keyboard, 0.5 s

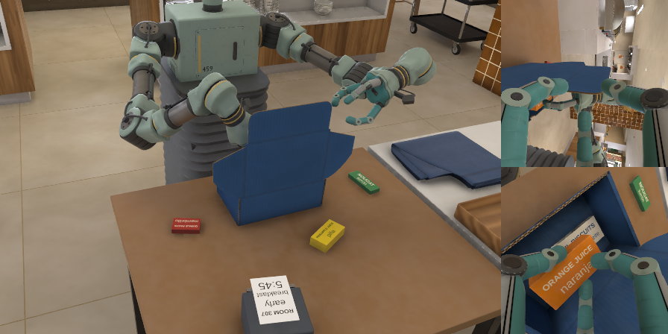R 67 680 1065, 53 83 18, 68 -29 -67, 37, tips 0 -32 146, 14 9 142, -27 17 146. L 251 511 1033, -82 26 -51, 5 -86 -51, 45, tips 0 31 147, 26 -15 146, -27 -15 147. Base. Camera 815, 2 56 83, 100 -4 0

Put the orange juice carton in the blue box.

R> d55 f63 w12 i1 q2 x15 L> d1
